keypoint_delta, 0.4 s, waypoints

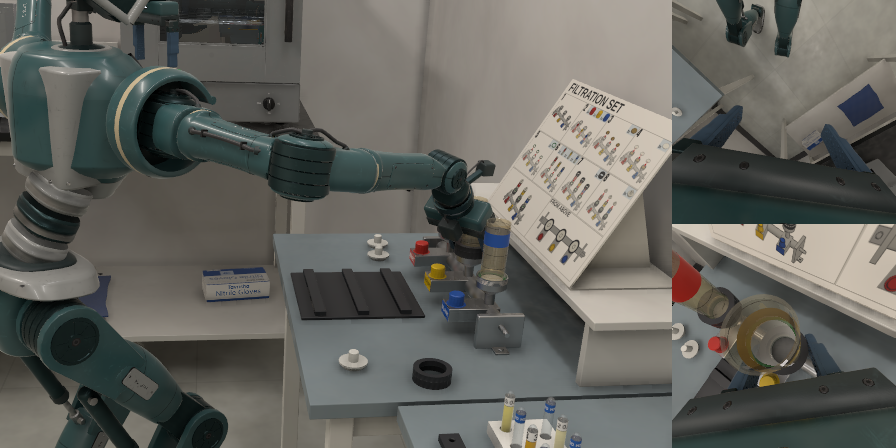R 272 522 1393, 37 79 48, 79 0 -61, 58. L -375 272 1789, 0 100 0, -72 0 69, 110. Base. Camera 1391, 2 33 94, 100 -5 0

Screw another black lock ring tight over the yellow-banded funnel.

R484499516550500480512500456 L500500500 B500500500
